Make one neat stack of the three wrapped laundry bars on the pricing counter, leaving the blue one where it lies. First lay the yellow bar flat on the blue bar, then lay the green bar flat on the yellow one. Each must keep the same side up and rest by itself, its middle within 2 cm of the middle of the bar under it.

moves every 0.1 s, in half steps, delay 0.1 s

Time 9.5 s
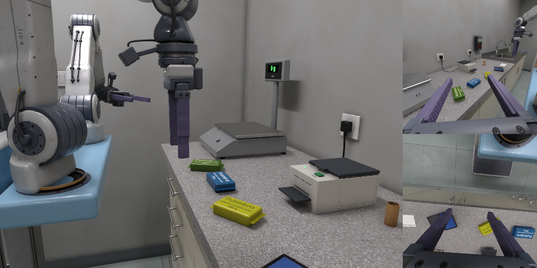C512 R490533377500600500476500597080e421444387 L443523527583507445445492417080e397458522

hold
L508504487501502504500
L520510469501506508500
L541520440502514516500
L557530412505520524500
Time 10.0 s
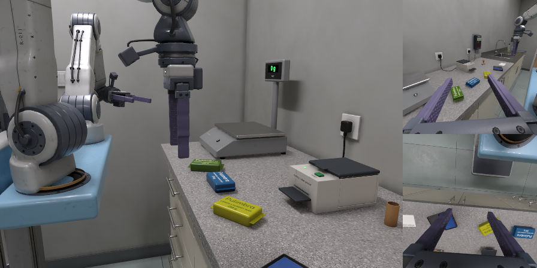C512 R490533377500600500476500597080e421444387 L446525523581510442443490418080e399457520

L571536392508526529500
L575540381510528531500
L577540379514532530500
L577540379516532530500
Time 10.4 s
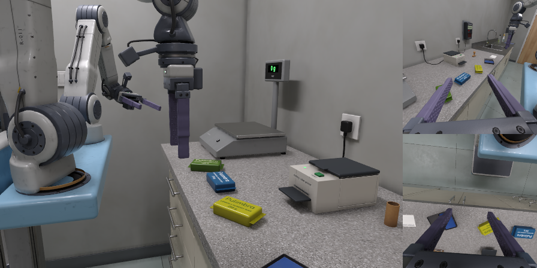C512 R490533378500600500476500597080e421444387 L458531505568525432433484427080e409452511

L575540379520534528500
L575540379521532525500
L575540381523530521500
L578540383523526519500
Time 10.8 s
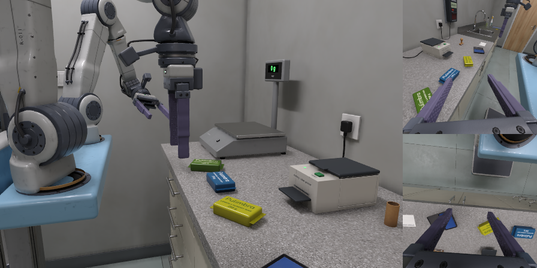C512 R490533378500600500476500597080e421444387 L468537488552541425424480437080e417449503

L580540385522520517500
L582538385524512515500
L584538386524504513500
L586536386524498511500
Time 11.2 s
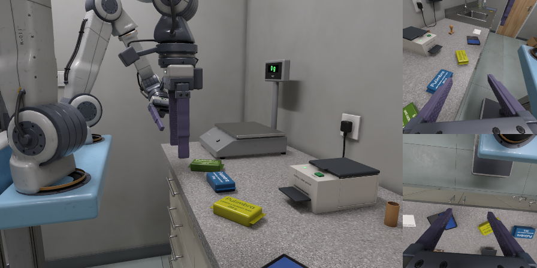C512 R490533377500600500476500597080e421444387 L483544467538557427420480444080e425447490

L588538388523494509500
L588538388521490507500
L588540388523490505500
L589542390523488503500
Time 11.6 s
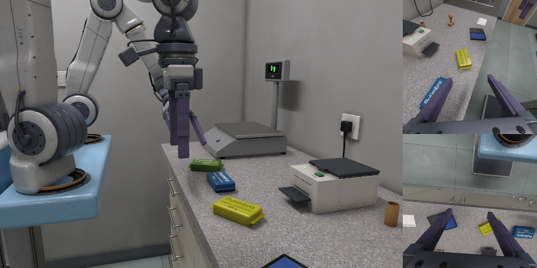C512 R490533377500600500476500597080e421444387 L495550451537566435422483440080e429448484

L589548392525488503500
L587554394524486501500
L584564400526484501500
L579574407526482501500
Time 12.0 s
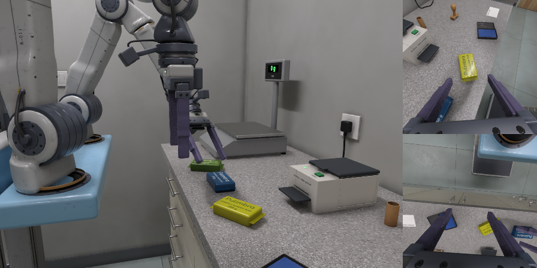C512 R490533378500600500476500597080e421444387 L509558434539575447426491433080e438451474

L567574425525482503500
L549562445520484501500
L532542468
L516522484506494499500
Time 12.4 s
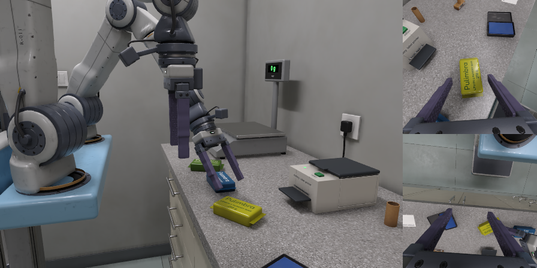C512 R490533377500600500476500597080e421444387 L519569422542582461433499426080e449458462

hold
hold
hold
L502502500
